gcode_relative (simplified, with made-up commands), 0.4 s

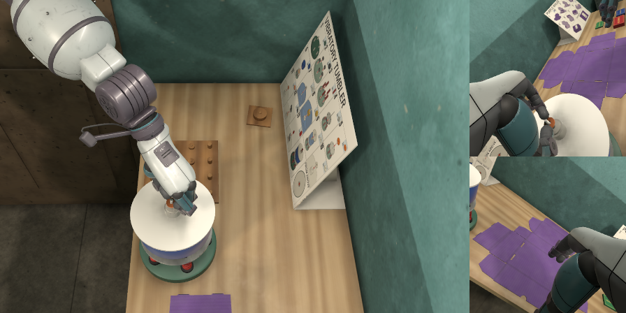R 563 -149 207, 0 -1 -100, 100 0 0, 119, tips 21 -14 152, 30 130 154, 6 130 154. L 703 216 224, 4 -3 -100, -67 74 -4, 4, tips 24 -40 133, 27 -73 136, 9 -55 81. Base. Camera 756 -258 1098, 7 55 -83, 100 -8 3

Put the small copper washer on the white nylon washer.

T2 G91 G1 X-0.2 Y0.6 Z-10.4 A0.0 B0.0 C0.0 S0.0
